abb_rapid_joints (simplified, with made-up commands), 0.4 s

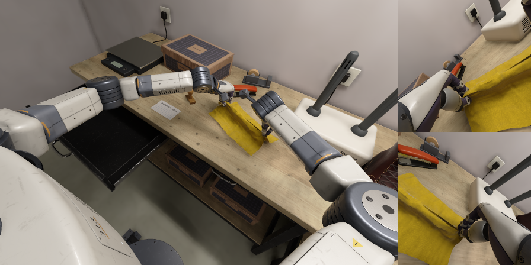R joints 89 26 -99 78 -125 70 -104, 696 -127 970, -1 -1 -100, 97 -24 -1, 0, tips 14 39 126, 24 49 125, 6 50 126, -10 43 56, -22 42 51. L joints 70 23 -71 70 42 -52 38, 752 88 959, 19 -5 -98, -95 24 -20, 0, tips 16 -38 125, 24 -50 125, 7 -49 126, -10 -41 58, -21 -41 52. Torso joints 720. Base. Camera 166 -186 1510, 52 37 -77, 61 -79 3
T_ROB_R: MoveAbsJ [89.5,25.6,-98.6,78.3,-124.6,69.6,-104.0], v10, fine, tool0;
T_ROB_R: g_MoveTo 0.0;
T_ROB_R: Set_thumb [14.4,38.6,125.5];
T_ROB_R: Set_index [23.8,48.9,125.3];
T_ROB_R: Set_middle [6.2,50.2,125.9];
T_ROB_R: Set_ring [-10.1,43.2,55.9];
T_ROB_R: Set_little [-21.8,41.8,51.2];
T_ROB_L: MoveAbsJ [70.2,23.4,-71.5,70.3,41.7,-52.2,38.2], v10, fine, tool0;
T_ROB_L: g_MoveTo 0.0;
T_ROB_L: Set_thumb [15.9,-37.8,124.9];
T_ROB_L: Set_index [24.0,-49.9,125.5];
T_ROB_L: Set_middle [6.8,-49.4,126.2];
T_ROB_L: Set_ring [-9.6,-40.5,57.6];
T_ROB_L: Set_little [-21.5,-40.7,52.1];
Set_torso [720.2];
Set_base [0.0,0.0,0.0];

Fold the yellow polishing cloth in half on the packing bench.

T_ROB_R: MoveAbsJ [89.5,25.6,-98.6,78.3,-124.6,69.5,-104.1], v10, fine, tool0;
T_ROB_R: Set_thumb [16.4,54.4,120.4];
T_ROB_R: Set_index [21.7,42.6,123.1];
T_ROB_R: Set_middle [5.6,44.1,122.8];
T_ROB_R: Set_ring [-10.3,43.5,55.7];
T_ROB_R: Set_little [-21.4,41.8,51.2];
T_ROB_L: MoveAbsJ [73.2,21.3,-71.1,66.2,48.4,-57.0,33.1], v50, fine, tool0;
T_ROB_L: Set_thumb [15.8,-49.9,120.8];
T_ROB_L: Set_index [21.8,-44.1,123.0];
T_ROB_L: Set_middle [5.8,-42.7,122.9];
T_ROB_L: Set_ring [-10.2,-43.3,55.7];
T_ROB_L: Set_little [-21.5,-41.7,51.1];
